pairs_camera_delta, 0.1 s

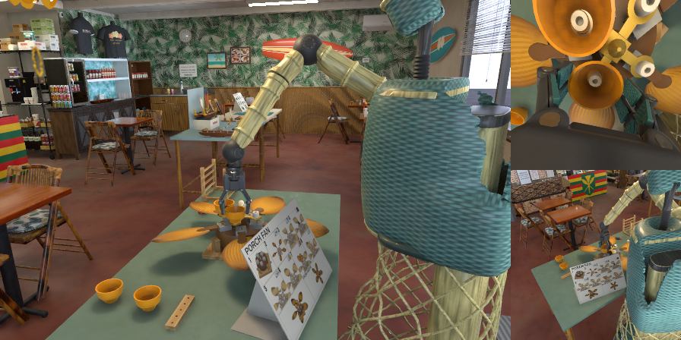R -79 153 1427, 1 96 27, 100 -2 3, 81. Base. Camera 1491, -2 -96 -27

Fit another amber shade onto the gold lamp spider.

position x=+1 y=+0 z=+1 grip=+8 | base forward=+0 left=+0 turn_left=+0.0
